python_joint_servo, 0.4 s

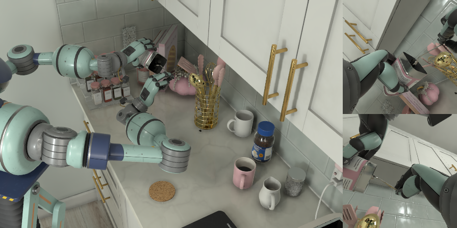R joints 64 66 -84 124 -57 -105 106, 549 -389 344, 84 -54 4, -15 -16 98, 0, tips 15 39 124, 23 51 126, 7 53 125, -10 44 55. L joints 98 -12 -89 75 14 -68 73, 628 -267 360, 73 -12 -67, -59 39 -71, 68, tips 15 -8 124, 21 -91 125, 3 -91 125, -13 -91 121. Torso joints 483. Camera -690 -847 1197, 74 27 -61, 34 -94 0
right.servo_j([1.118, 1.147, -1.462, 2.164, -0.989, -1.827, 1.847])
right.gripper.move(0.000)
right.move_thumb(0.015, 0.039, 0.124)
right.move_index(0.023, 0.051, 0.126)
right.move_middle(0.007, 0.053, 0.125)
right.move_ring(-0.010, 0.044, 0.055)
left.servo_j([1.714, -0.216, -1.547, 1.303, 0.252, -1.185, 1.278])
left.gripper.move(0.068)
left.move_thumb(0.015, -0.008, 0.124)
left.move_index(0.021, -0.091, 0.125)
left.move_middle(0.003, -0.091, 0.125)
left.move_ring(-0.013, -0.091, 0.121)
torso.move(0.483)

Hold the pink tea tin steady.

right.servo_j([1.080, 1.256, -1.450, 2.220, -0.994, -1.855, 1.864])
right.move_thumb(0.019, 0.059, 0.116)
right.move_index(0.021, 0.041, 0.122)
right.move_middle(0.005, 0.045, 0.121)
left.servo_j([1.713, -0.214, -1.547, 1.304, 0.252, -1.185, 1.278])
left.gripper.move(0.053)
left.move_thumb(0.017, -0.041, 0.119)
left.move_index(0.020, -0.074, 0.125)
left.move_middle(0.004, -0.082, 0.125)
left.move_ring(-0.012, -0.087, 0.121)
